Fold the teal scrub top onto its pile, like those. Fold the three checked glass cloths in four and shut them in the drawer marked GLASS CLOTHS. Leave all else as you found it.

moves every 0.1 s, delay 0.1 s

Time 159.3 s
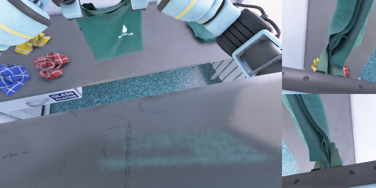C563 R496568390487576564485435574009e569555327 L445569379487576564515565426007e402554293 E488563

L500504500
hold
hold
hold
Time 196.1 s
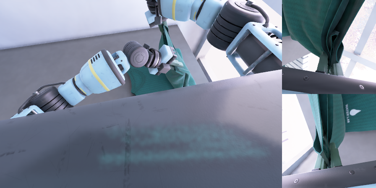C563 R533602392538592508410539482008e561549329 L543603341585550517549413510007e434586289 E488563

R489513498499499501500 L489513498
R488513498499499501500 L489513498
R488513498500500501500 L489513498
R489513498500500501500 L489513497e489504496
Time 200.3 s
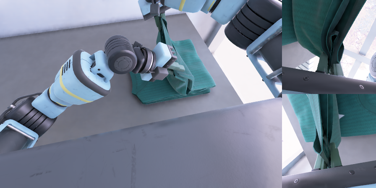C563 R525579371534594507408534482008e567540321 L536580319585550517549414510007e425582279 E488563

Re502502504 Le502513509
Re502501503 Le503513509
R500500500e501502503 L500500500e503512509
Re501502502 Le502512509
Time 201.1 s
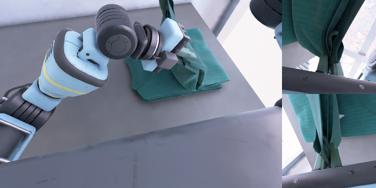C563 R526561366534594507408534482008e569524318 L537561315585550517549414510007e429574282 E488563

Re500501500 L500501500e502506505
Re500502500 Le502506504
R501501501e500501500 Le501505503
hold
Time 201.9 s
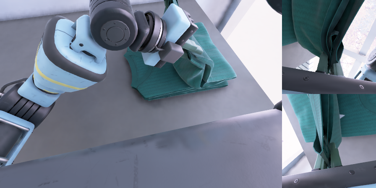C563 R527555364534594507408534482008e570518317 L537555313585550517549414510007e430571283 E488563

hold
hold
R496505499500500498500e495497499 L496506500
R492510498500500497500e491495499 L493510499
R490511498501500497500e490494499 L491511498
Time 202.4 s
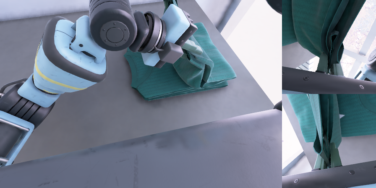C563 R526556364534594507408535482008e569518317 L536557313585550517549414510007e429572283 E488563

R491510498501500497500e489494499 L491510498
R491511498500500497500e488494498 L491511498
R491511499500500497500e486493498 L491511498
R491510498501500497500e487493498 L491510498500501499500
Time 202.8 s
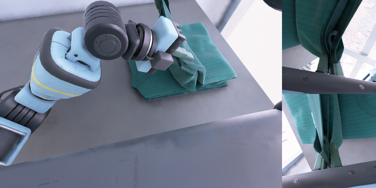C563 R522561363539592508410540482008e562514316 L532561312585550517549414510007e424576279 E488563

R491510498501500497500e487496498 L491511498
R491511498501500497500e485501500 L491511498
R491511498500500497500 L491510498
R491510498500500497500 L491510498
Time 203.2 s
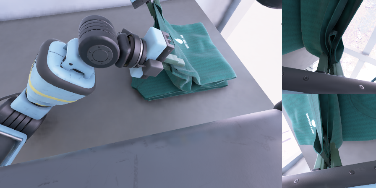C563 R517566362543590509412544483008e557515315 L528567311585550517549413510007e420579276 E488563

R491510498501500496500 L491511498
R491510498501500496500 L491511498
R490511498501500497500 L491510498
R491510499501500497500 L490510498
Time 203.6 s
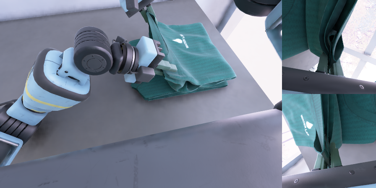C563 R514570362548587509414548483008e552517315 L524571311585550517549413510007e417581273 E488563

R491510498501499496500 L491510498
R491510498500500496500 L491510498
R490510498500500496500 L489513498
R488510498501500496500 L487515498
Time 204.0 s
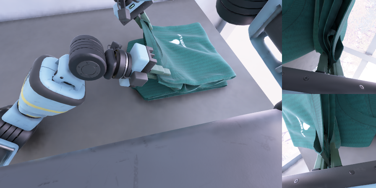C563 R509575361552585510417553484008e543521314 L520574310585550517549413508007e411583269 E488563

R500496500500500501500 L498498500500500499500 B500500500
R505492502
hold
hold
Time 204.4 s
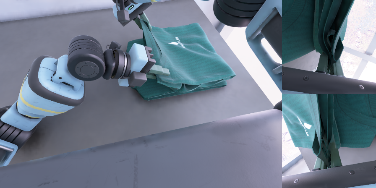C563 R510574361552585510417553484008e545521315 L520574310585549517549413508007e412583270 E488563

hold
L498501501e497496502
Le494493503
Le494491503
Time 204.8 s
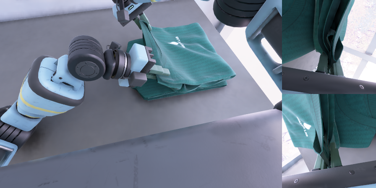C563 R510574361552585510417553484008e546520314 L520574310585549517548413509007e412581270 E488563

hold
hold
hold
hold
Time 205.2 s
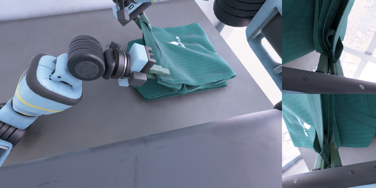C563 R510574361552585510417553484008e546520315 L520574310585549517548413508007e411580271 E488563

hold
hold
hold
Le496494502
Le488482507
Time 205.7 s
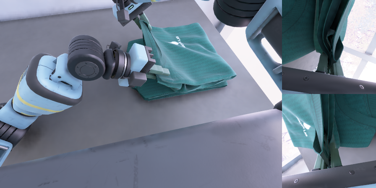C563 R510575361552585510417553484008e546520314 L520574310585549517548413509007e410579271 E488563

Le484472510
Le484469510
Le486467509
Le488467508
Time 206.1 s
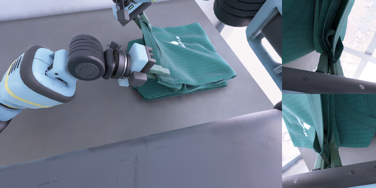C563 R510574361552585510417553484008e546520314 L521574310585549517548413509007e404566275 E488563

Le490467508
Le492467507
Le494466507
L500500499e496465506
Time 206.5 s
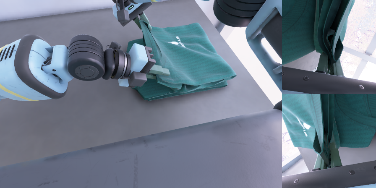C563 R510574361552585510417553484008e546520314 L521573310585549517548413509007e400551279 E488563

L500501499e497466505
L499500500500501500500e501465505
Le500474503
hold
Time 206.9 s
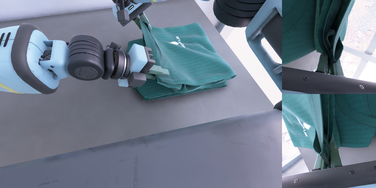C563 R510575361552585510417553484008e546521314 L520574310586549517548413508007e400538281 E488563

hold
hold
R497503500500500499500 L497504499500500501500
R493506499500500498500 L494508498
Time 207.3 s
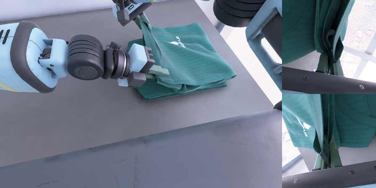C563 R510575361552585510417553484008e546521314 L520574310585549517549413508007e400537281 E488563

R492508498501500497500 L492510498499499501500
R492508498501500497500 L492510498499499501500
R492508498501499497500 L492509497499500501500
R492508499 L492509497499500502500
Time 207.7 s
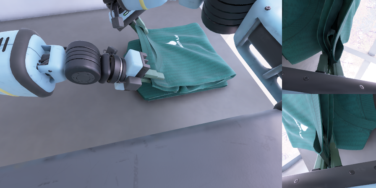C563 R506578360556582511419557484008e539524313 L516578309584551517550414510007e397539279 E488563

R492508499501500498500 L492510498
R492507498501500497500 L492510498500500501500e496500497
R492507498501500497500 L492509498500500501500
R493507498 L493508498499500502500
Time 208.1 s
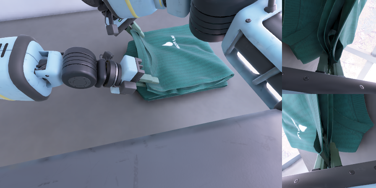C563 R502582359559580512421560485008e534527311 L513582308583553517552415510007e395539277 E488563

R496505499500500499500 L496505498
hold
L500501500
hold
hold
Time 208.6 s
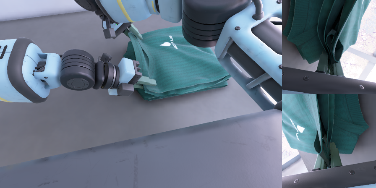C563 R501583359559580512422561485008e532528310 L512584308582554516553416511007e394540277 E488563

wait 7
R500500501500500500504 L500500500500500500505
L500499500
R500500500500499500506 L500499500500500500506
R500499500
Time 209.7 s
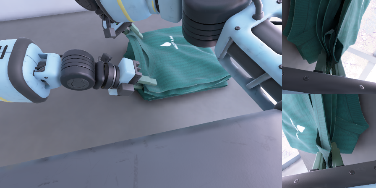C563 R501583359559580512422561485013e532528310 L512584308582554516553416511013e394539277 E488563

R500498500500500500506 L500499500500500500506
L499498500
R499499500500500500504 L499498500500500500504
R499499500500500501500 L499499500
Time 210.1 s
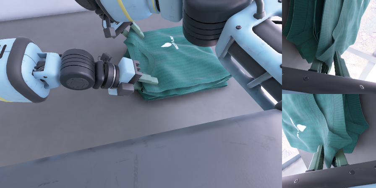C563 R501582359559580512422561484029e532528310 L512583308582554516553416511029e394539277 E488563

R498499500500500502500 L498499500
R494498499500500503500 L495498499
R490498498499500503500 L491498498
R487498497499500503500 L487498498
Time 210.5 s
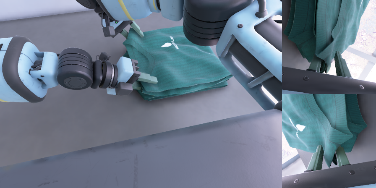C563 R499581359557582512420558484028e531527310 L510582307582554516553416511029e392538275 E488563

R485498496499500504504 L485497497500500500503
R484496497499500504500 L484497496
R485496497500500504500 L485497497
R491498498 L491498499
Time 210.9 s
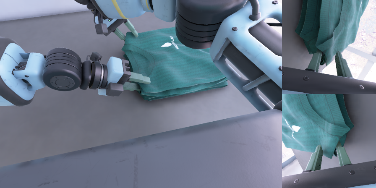C563 R494580358553584510417554483032e528528308 L504581306582554517553416511032e388538272 E488563

Re499507501
R500500500 L500500500
R495500499499500503500 L496499499500500501503
R485497497498500507500 L488497497499500504500e493490494
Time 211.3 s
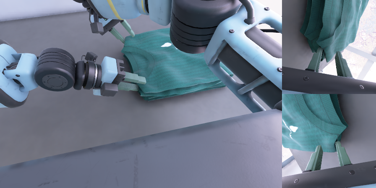C563 R491580357551586511416552483032e527529308 L502581306582554516553416511032e386538270 E488563

R479494496498500510503e495502497 L482495496499500505500e491486491
R479493495498500511500e498503499 L480494496499500506500e488488489
R485494496498502510505 L480494496499500507503e490490489
R493493498499505508500 L480493497499500507500e492488490
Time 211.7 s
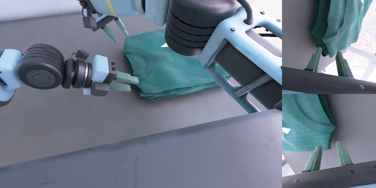C563 R484578356539592508410540482035e525530307 L495579304578560516559420512035e382534266 E488563

R498492498500508507500 L479494498498500508500
R499492497501509505500 L479495497498500509500
R500491497501510505505 L479494497498500509505
R500491497501510505500 L479493497498500510500
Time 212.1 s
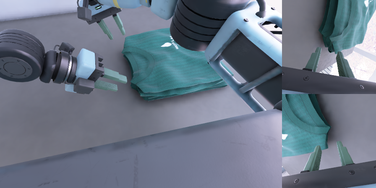C563 R482574354529596504405529493043e530528309 L485576303570570514569429514043e378527261 E488563

R502491498501511505500 L479493497498500510500
R502491497501511504500 L479493498498500509500
R503491496500510504505 L479494498498500509505
R504490496500510505500e516494506 L479493498498500509500e497486493
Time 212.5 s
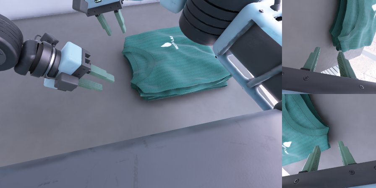C563 R482570353522597502403522510048e535527312 L475573301559580512578440516048e376522257 E488563

R506490497501510505500e519490506 L478493497498500509500e497485491
R507489496501510505500e520488506 L478492497498500510500
R508490496501510504505e520490505 L478493498498500510505
R510489496500510504500 L478492498498500509500
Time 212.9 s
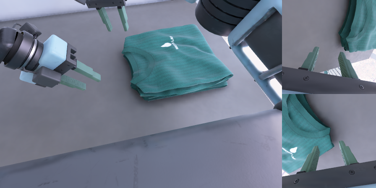C563 R485565351515599500404515525053e544522314 L466569300547588510586452517053e375516254 E488563

R512489496500510505500 L478492498498500509500
R514488497501511505500e528490504 L478492498498500509500
R517488497501511505504e528487503 L478492498498500510505e500495497
R519488496500510505500e529492503 L478491498498500510500e500492496
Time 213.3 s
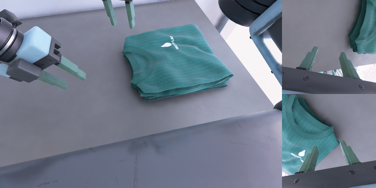C563 R491560350508600500409507540057e555519316 L456566299534594507592465518058e374513251 E488563

R521488497500510504503 L477491499498500509500e500489494
R523487497501510504500 L477491499498500509500e500489494
R519489498501508504500 L482493499499500507500
R509495499
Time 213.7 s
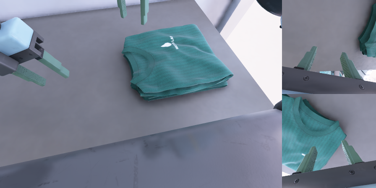C563 R500555348501600501416500554060e568517317 L446562299521598504596478519058e374510249 E488563

L498500500500500501503
hold
R500500500
hold
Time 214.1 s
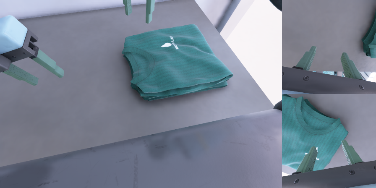C563 R501554348500600501417500555060e569517317 L445562298520598504596480519061e374510249 E488563

hold
hold
R506500498500507500500 L497499500500500501500
R511500496500514500500 L494498499
R514500496500516500500 L493498498499500501500
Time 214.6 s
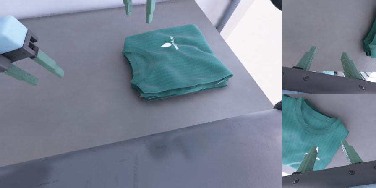C563 R503554347500600501421500561060e572517317 L444562298519598504596481519061e373510248 E488563

R514500495500516500500 L493498498499500501500e497506498
R513500495500516500500 L493498499500500502500e496508498
R513500496500516500500 L493499499e497506498
R514500496499516500500 L493498498500500501500
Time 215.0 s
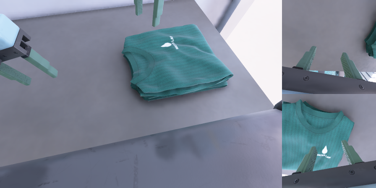C563 R509554345500600501438499579060e578517316 L441560298517599504597483519061e372512247 E488563

R513500495499516500500 L493498498499500501500
R513500495500516500500 L493498498499500502500
R513500495500516500500 L492498499
R514500495500516500500e515497496 L493498499500500501500
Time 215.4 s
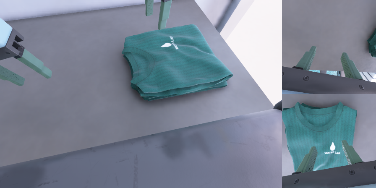C563 R514555344500600500457500590060e583518315 L438560297515599503597485519061e371512246 E488563

R514500496500516500500 L493498498500500502500
R513499496500516500500 L493498498
R513500495499516500500 L493498499500500501500
R513500495499516500500 L492499499500500501500
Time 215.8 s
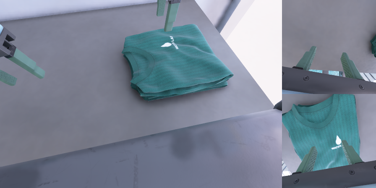C563 R521554341500600501483499599060e590517313 L434559296513599503597487519061e370512243 E488563

R513500495500516500500 L492499498499500502500
R514500496500516500500 L493498498
R514500496500516500500 L493498499500500501500
R513500495500516500500 L493498499500500502500
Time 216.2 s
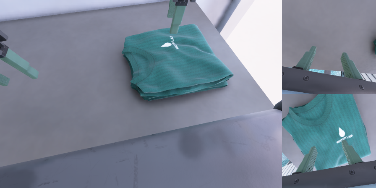C563 R527554339500600500508500600060e596518311 L431558295511599502597489519061e369513242 E488563

R513500495500516500500e513497494 L493498498
R514500495500516500500e514496493 L493498498
R514499495500516500500 L493498498500500501500
R513500495499516500500 L493498499499500502500
